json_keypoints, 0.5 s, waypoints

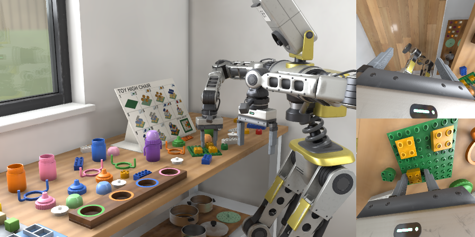R 330 -229 23, 0 0 -100, 100 0 0, 43. L 310 290 172, 0 0 -100, 50 -87 0, 110. Base. Camera 744 1436 545, -16 -96 -23, -99 17 0
{"right": {"points": [329.5, -229.4, 142.5, 298.1, -229.3, 22.5, 361.1, -229.2, 22.6]}, "left": {"points": [310.6, 290.2, 292.3, 342.9, 234.0, 172.2, 277.7, 346.5, 172.4]}, "base": [0.0, 0.0, 0.000]}

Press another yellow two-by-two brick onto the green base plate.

{"right": {"points": [332.5, -247.1, 305.8, 300.7, -244.8, 185.9, 363.6, -248.5, 185.7]}, "left": {"points": [310.7, 290.0, 292.4, 343.1, 233.9, 172.3, 277.9, 346.4, 172.6]}, "base": [0.1, -0.1, 0.000]}
